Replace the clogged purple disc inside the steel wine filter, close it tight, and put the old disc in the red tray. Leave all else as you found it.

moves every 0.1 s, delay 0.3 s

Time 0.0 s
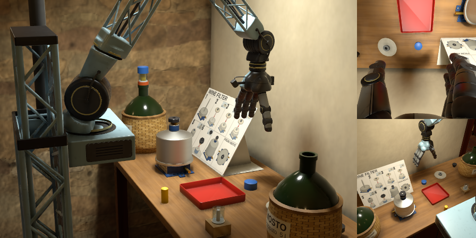C515 R568626700500600499467501594152t500408676i530590678m500590678r470590678e493484653

hold
Ri500503499r500503499
Ri500513494r500513494
Ri500520490r500520490
Ri500527483r500527483
Ri500521485r500521485
Ri500514489r500514489
Ri500507494r500507494
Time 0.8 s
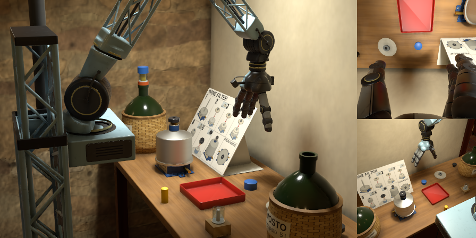C515 R568626700500600499467501594152t500408676i530606671m500590678r470606671e493484653

hold
hold
R499499501500502500500t500504500m500497500
R497498502501504500500t500507500m500493500
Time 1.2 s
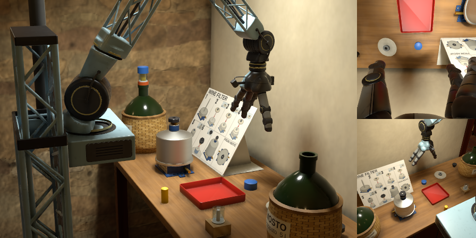C515 R568626700500600499467501594152t500407676i530624657m500590678r470624657e493484653

R493496504501509500500t500510500m500490500
R488494506500516500500t500510499m500490499
R483491511500524500500t500509499m500490499
R478489514500530500500t500508500m500490500
R476487515500533500500t500507500m500490500
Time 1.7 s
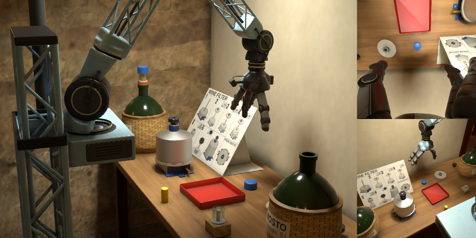C515 R567625701500600500473500596145t500414676i530624657m500583679r470624657e492483653

R474486516500535501500t500506500m500489500
R474486517500536501500t500507500m500489500
R474487517500537501500t500507500m500489500
R474487517500537501500t500508499m500489500
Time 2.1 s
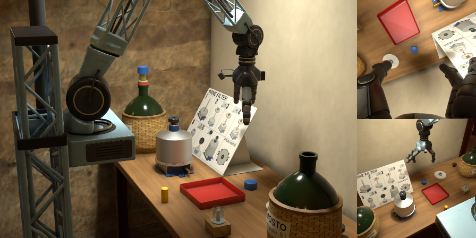C515 R559621706501600500515500599121t500425676i530624657m500570678r470624657e483479658

R474486517500536501500t500509500m500489500
R473488516500536501500t500509500m500489500
R473489517500536500500t500509500m500488500
R474491517500536500500t500509500m500489500
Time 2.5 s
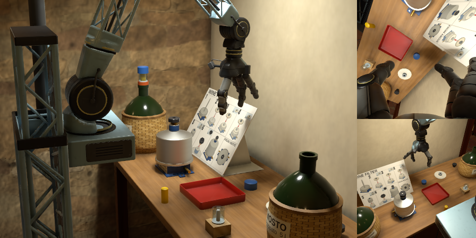C515 R548615714500600500564500577100t500432676i530624657m500556678r470624657e473475662

R474492517500536501500t500509500m500495500
R474494517500535501500t500509500m500496500
R474496517500535501500t500510500
R473498517500535501500t500511500
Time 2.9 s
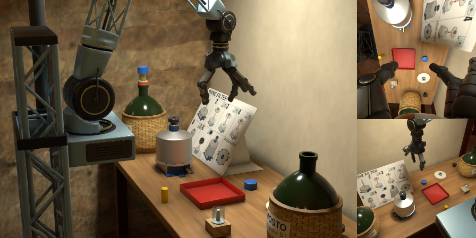C515 R537611721501600500594499533077t500442676i530624657m500542678r470624657e463472664

R473500517500535500500t500502500m500496500
R473501517500535500500t500501500m500499500
R473502517501535500500t500502500
R474504517501534501500t500503499m500497499
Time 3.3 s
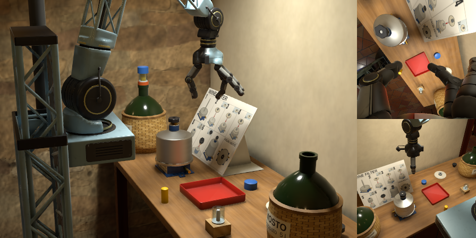C515 R526609728500600500598500481062t500453676i530624657m500539678r470624657e457471666

R473505517500534501500t500511498i500495504m500484496r500495504
R473505517500535501500t500502500i500501500m500501500r500501500
R473504517500534500500t500502500i500501499m500503501r500501499
R475503516500533500500t500499501m500510502
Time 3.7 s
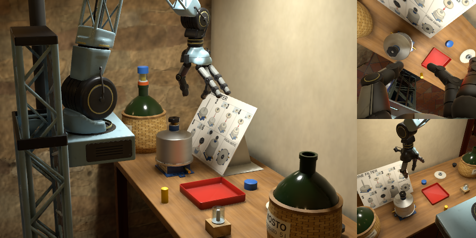C515 R514610736501600500576500435058t500455676i530624657m500537678r470624657e453470668

R477503515501530501500m500505501
R480505513501525501500
R485509510500520500500
R488515508500516500500
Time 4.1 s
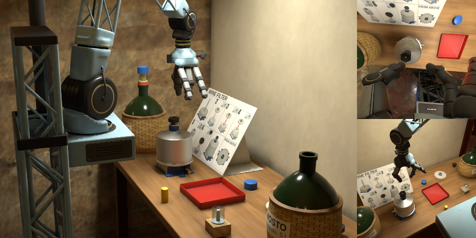C515 R503612743501600499535499406053t500460676i530624657m500536678r470624657e450471670

R492521504500510501500
R497524501
R500521500500501500500
R500515501
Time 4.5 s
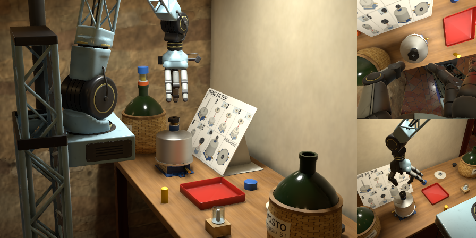C515 R496616748501600500503500400056t500459676i530624657m500538678r470624657e450471674

R499508500
R500504499
hold
hold
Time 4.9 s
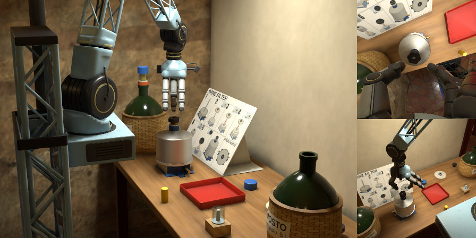C515 R495624749500600499499499400056t500459676i530624657m500538678r470624657e453473679

R500500500
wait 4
R500504501501504500500
R500509503501509500500
R500515504500512500500
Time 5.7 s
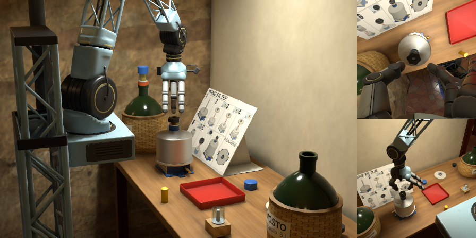C515 R495625749500600500499500400056t500459676i530624657m500538678r470624657e453474680

R500518504500513500500
R500520503500510500500
R500519501500505500500
R500515500500502500500
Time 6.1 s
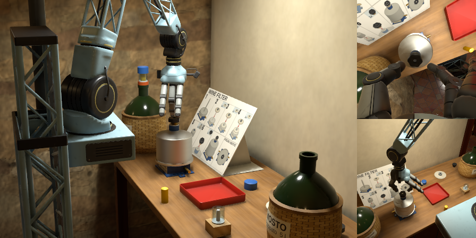C515 R495630750500600500486500401056t500459676i530624657m500538678r470624657e455475683

R500511500t500502500m500498500e508504505
R500507500t500505500m500495500
Rt500505500m500495500
R500501500t500505500m500495500
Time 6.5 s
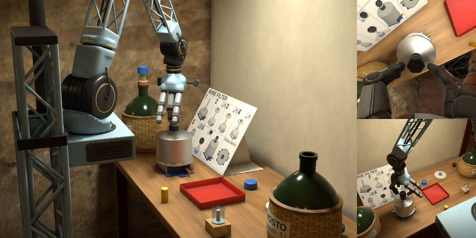C515 R495637750500600500479500402056t500459676i530624657m500538678r470624657e457477689

Rt500505500m500495500
R500500499t500501500m500495500
Rt500501500m500499500
Rt500509497i500497503m500487496r500497503
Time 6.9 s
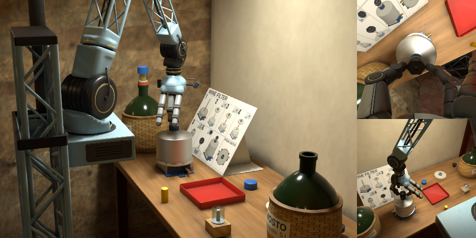C515 R495639751500600500479500402045t500464676i530624657m500533678r470624657e459478690

Rt500519494i500494505m500475491r500494505
Rt500525491i500493506m500466486r500493506
Rt500524492i500492506r500492506
Rt500524492i500492506r500492506
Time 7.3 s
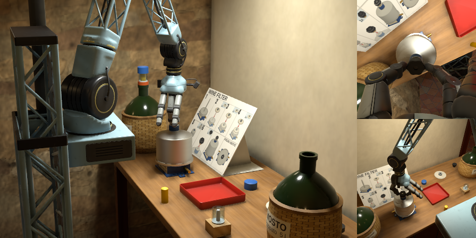C515 R495639750500600500479500402042t500465676i530623658m500530678r470623658e459478690

Ri500492506r500492506
R500499500500498500500i500492505r500492505
R500499500500489500500i500492505r500492505
R500499499500477500500i500492505r500492505
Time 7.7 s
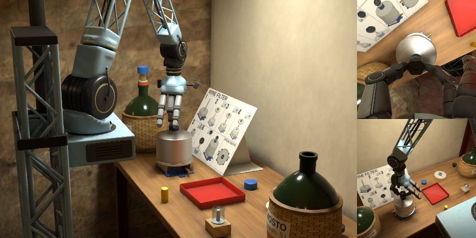C515 R495639750500600500479500402040t500466675i530614666m500529677r470614666e459478690

R500499499501465500500i500492505r500492505
R499499499501456500500i500492504r500492504
R499499499500451500500
R499499500500450500500i500495502r500495502
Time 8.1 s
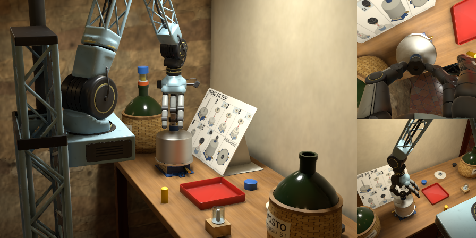C515 R496639750500600500502500400040t500466675i530604672m500529677r470604672e460478689

R499499499500451500500
R499499499501451500500
R498499499501451500500
R498499499501451500500e516501489
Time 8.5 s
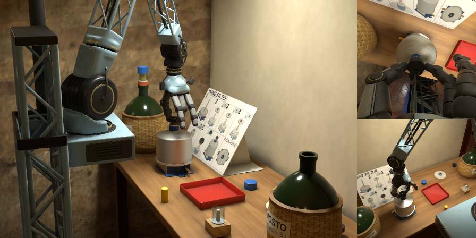C515 R496639751500600500566500425040t500466675i530596675m500529677r470596675e465479686

R498499499500451500500
R498498499500451500500
R498498499500451500500
R499499498500451500500
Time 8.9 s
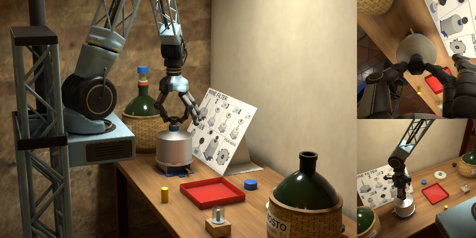C515 R496639751501600500599499488040t500467675i530596676m500530677r470596676e471479683

R499499498500450501500e520505487
R499498498500450501500
R499498499500449500500
R498498499500449500500
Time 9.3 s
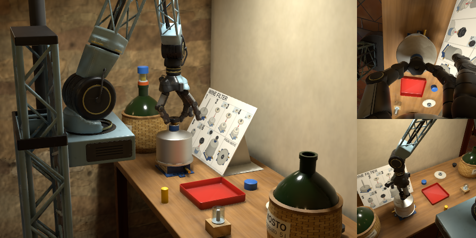C515 R496639751501600500582499557040t500468675i530596676m500531678r470596676e477480679

R498498498500449500500e524508486
R498498498500448500500
R498498498500448500500t500521493i500499501m500464486r500499501
R498498499500449500500
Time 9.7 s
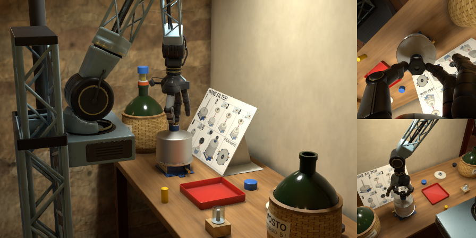C515 R496639751500600500522500598040t500468675i530596676m500531678r470596676e485483674

R498498498500449500500
R498498498500448500500e528516485
R498498498500448500500
R498498498500449500500
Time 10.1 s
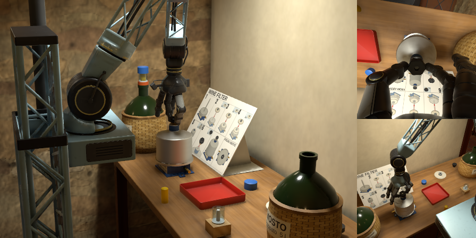C515 R496639751500600501448500586039t500468675i530595676m500531678r470595676e495487669

R498498498500450499500
R498498498500450499500e529522486
R498498498500451500500
R499498498500451500500
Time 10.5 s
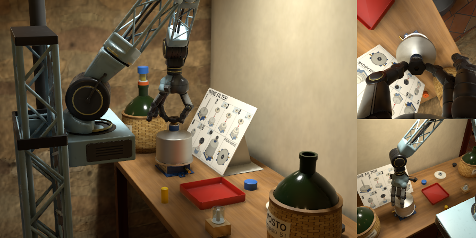C515 R496639751500600500404500527039t500467675i530595677m500530678r470595677e507495663

R499498498500452500500
R499498498500452500500
R499498498500453500500
R499498498501454499500e521525491
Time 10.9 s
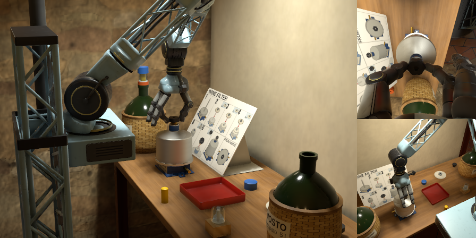C515 R496639751500600500410500456039t500467676i530595677m500529678r470595677e519504658

R498498498501455499500
R499498499500455500500
R498498499500456500500t500520494m500472489
R498498499500461500500t500509498m500488497e515522494
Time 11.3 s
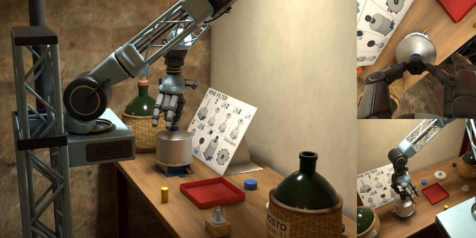C515 R496639751500600500459501409039t500466676i530595677m500529678r470595677e528515654

R498498499500469500500t500499500m500500501
R498498499500481500500m500501500
hold
Rt500500499m500500499
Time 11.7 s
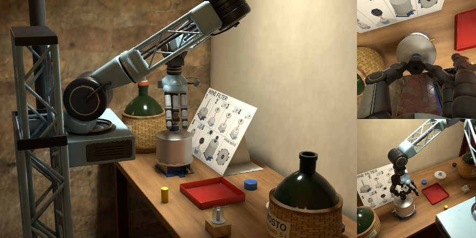C515 R496639751500600500517500402041t500465676i530595677m500529678r470595677e535524651

R500500500500500500500t500499499m500502499
Rt500495500i500507496m500508500r500507496
Rt500494500i500517491r500517491
Rt500496500i500517490m500505500r500517490
R500500500500505500500t500499500i500516489r500516489
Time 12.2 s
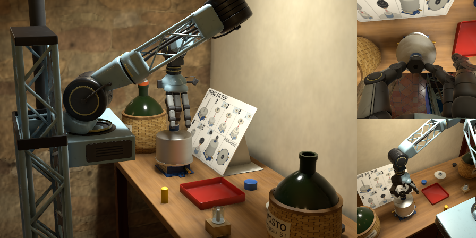C515 R495638750500600500528500404045t500463676i530595677m500531678r470595677e537527651

R500500500500516500500t500501500i500513491r500513490
R500500500500528500500i500511491r500511491e492487502
R500500500500537501500i500508494r500508494
R501500500500543501500
